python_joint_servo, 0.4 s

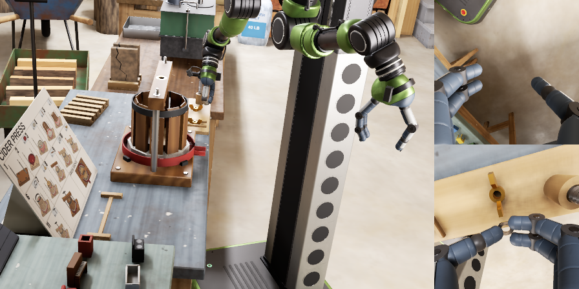R joints 95 -2 60 16 -95 21, 91 -455 44, 0 -1 -100, -49 -87 1, 6, tips 0 -13 129, 12 10 130, -12 10 131. L joints 90 -22 133 -23 -78 -145, 38 507 361, 0 0 -100, -60 80 0, 63, tips 0 41 145, 12 -39 146, -12 -39 146. Torso joints 835. Base. Camera 838 1478 905, -35 -83 -44, -93 35 8
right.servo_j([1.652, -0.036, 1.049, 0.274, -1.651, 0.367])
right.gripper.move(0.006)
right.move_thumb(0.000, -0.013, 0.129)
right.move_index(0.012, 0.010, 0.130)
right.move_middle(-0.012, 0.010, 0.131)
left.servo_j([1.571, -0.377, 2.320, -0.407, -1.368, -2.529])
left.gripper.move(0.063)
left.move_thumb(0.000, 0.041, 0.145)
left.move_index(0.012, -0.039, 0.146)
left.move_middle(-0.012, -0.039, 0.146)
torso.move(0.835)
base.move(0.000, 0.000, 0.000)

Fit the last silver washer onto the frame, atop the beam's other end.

right.servo_j([1.375, -0.133, 1.296, 0.067, -1.854, 0.099])
right.gripper.move(0.000)
right.move_thumb(0.000, -0.010, 0.127)
right.move_index(0.012, 0.008, 0.129)
right.move_middle(-0.012, 0.009, 0.130)
left.move_index(0.012, -0.040, 0.146)
left.move_middle(-0.012, -0.040, 0.146)
